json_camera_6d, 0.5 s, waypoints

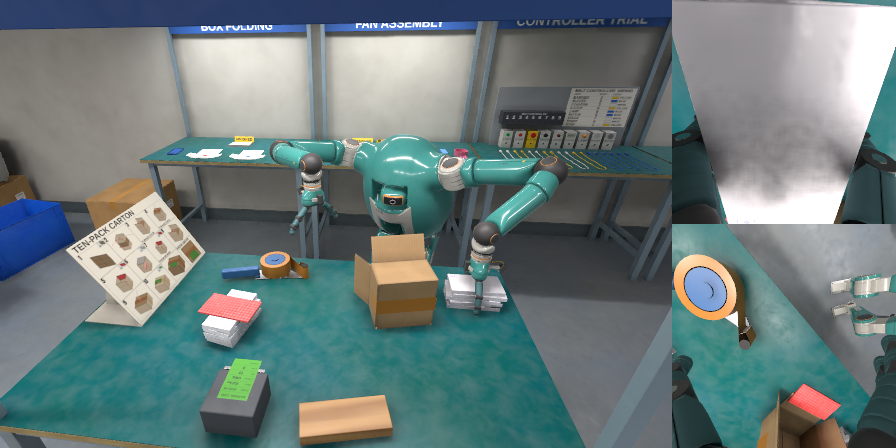R -79 7 1277, 1 88 47, 72 -33 61, 126, tips 0 -101 127, 12 100 130, -12 99 130. L 446 236 1149, 1 88 47, -14 46 -88, 120, tips 0 69 146, 12 -68 147, -12 -68 147. Base. Camera 765, -1 -89 -46
{"right": {"position": [-0.079, 0.007, 1.277], "rotation": [-0.697, -0.327, 0.638, 0.717, -0.331, 0.613], "gripper": 0.126, "thumb": [0.000, -0.101, 0.127], "index": [0.012, 0.100, 0.130], "middle": [-0.012, 0.099, 0.130]}, "left": {"position": [0.446, 0.236, 1.149], "rotation": [0.990, 0.061, -0.128, -0.141, 0.462, -0.875], "gripper": 0.120, "thumb": [0.000, 0.069, 0.146], "index": [0.012, -0.068, 0.147], "middle": [-0.012, -0.068, 0.147]}, "base": [0.000, 0.000, 0.000]}

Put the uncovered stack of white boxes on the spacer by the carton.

{"right": {"position": [-0.079, 0.007, 1.277], "rotation": [-0.697, -0.327, 0.638, 0.717, -0.331, 0.613], "gripper": 0.126, "thumb": [0.000, -0.101, 0.127], "index": [0.012, 0.101, 0.129], "middle": [-0.012, 0.101, 0.129]}, "left": {"position": [0.446, 0.239, 1.150], "rotation": [0.991, 0.056, -0.120, -0.132, 0.463, -0.876], "gripper": 0.120, "thumb": [0.000, 0.069, 0.145], "index": [0.012, -0.068, 0.147], "middle": [-0.012, -0.068, 0.147]}, "base": [0.000, 0.000, 0.000]}
